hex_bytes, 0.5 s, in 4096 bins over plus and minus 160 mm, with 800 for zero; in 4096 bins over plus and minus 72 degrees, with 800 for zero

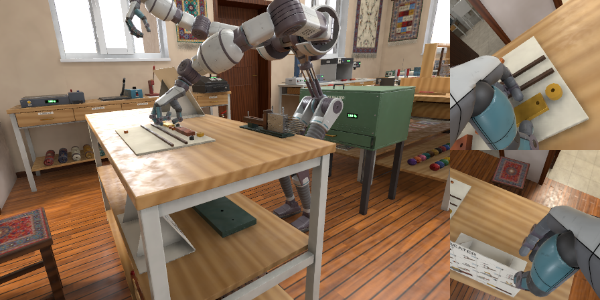R -462 -265 1609, 55 84 4, -73 50 -46, 30, tips 21 33 153, 30 83 154, 6 83 154. L -260 201 1099, 1 100 0, 84 0 54, 24, tips 24 -27 133, 25 -89 135, 9 -54 93. Camera 1034, -1 29 96, 100 4 0

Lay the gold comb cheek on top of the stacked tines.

7FD7FE800800800800C0C800800800800800800800800800806802837800800800D708007D1800808835807800800800
